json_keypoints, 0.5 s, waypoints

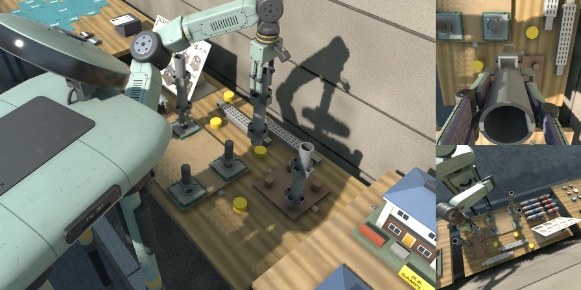R 673 -158 1120, 1 0 -100, 95 -31 1, 41. Base. Camera -206 -552 1770, 61 39 -69, 54 -84 0
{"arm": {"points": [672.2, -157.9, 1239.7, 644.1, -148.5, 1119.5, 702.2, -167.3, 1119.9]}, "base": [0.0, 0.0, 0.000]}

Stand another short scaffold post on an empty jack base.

{"arm": {"points": [653.7, -64.6, 1231.8, 629.8, -56.6, 1111.8, 678.2, -72.7, 1111.9]}, "base": [0.2, -0.8, 0.000]}
